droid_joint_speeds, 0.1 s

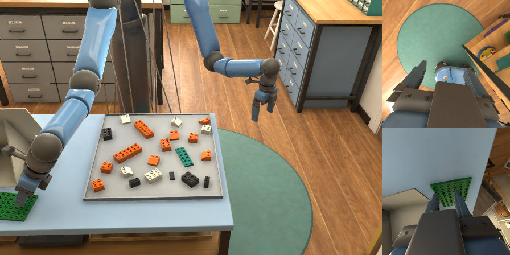R joints 47 56 41 -30 -96 -93, 439 -756 896, -37 -34 -87, 68 -73 0, 38. L joints 0 21 92 0 -113 0, 551 217 805, 0 0 -100, 0 -100 0, 94. Torso joints 593. Base. Camera 1285 -893 1698, -58 55 -60, 67 74 2

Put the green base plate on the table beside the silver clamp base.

[0.00, 0.01, -0.14, 0.01, 0.11, 0.06, 0.59, 0.00, 0.00, 0.00, 0.00, 0.00, 0.00, 0.00, 0.000, 0.000, 0.000, 0.00]
